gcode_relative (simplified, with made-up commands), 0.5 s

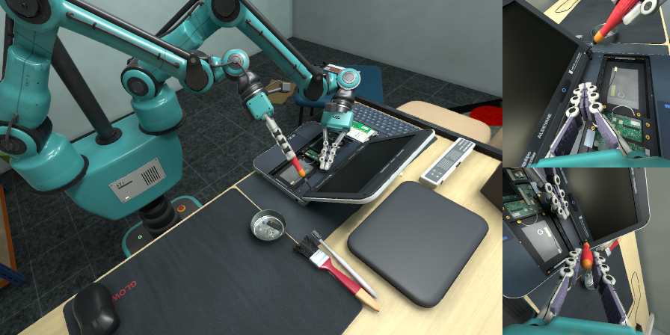R 515 320 140, 69 0 -72, 60 -57 57, 20. L 566 421 51, 34 -75 -57, -91 -41 0, 0. Camera 876 -50 620, -58 40 -71, 65 75 -11

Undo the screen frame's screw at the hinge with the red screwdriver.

T1 G91 G1 X-4.8 Y-0.3 Z3.9 A15.5 B2.7 C-16.2 S0.0
T2 G91 G1 X0.0 Y0.0 Z0.0 A0.0 B0.0 C0.0 S0.1
